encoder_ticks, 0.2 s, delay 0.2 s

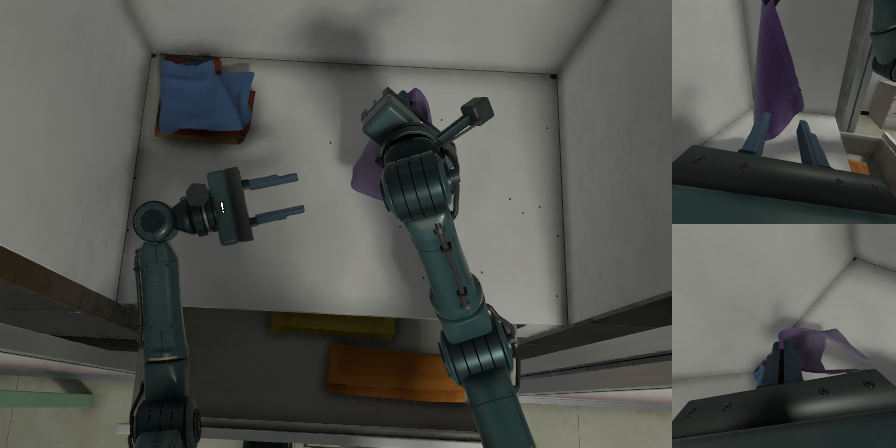R joints 57 -9 -22 94 -5 -104 60, 614 -64 1158, 76 0 -65, -40 -79 -47, 3. L joints 24 3 7 79 87 -82 -89, 545 84 975, 26 -96 -1, -94 -25 -23, 38. Torso joints 426. Base. Camera 237 15 1916, 27 0 -96, 5 -100 1
2697,1951,1799,3113,1989,868,2730,3,2325,2080,2124,2948,3039,1111,1031,38,426,0,0,2048

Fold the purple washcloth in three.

2674,1931,1812,3127,1935,897,2827,3,2296,2088,2103,2980,3053,1162,1051,38,425,0,0,2048
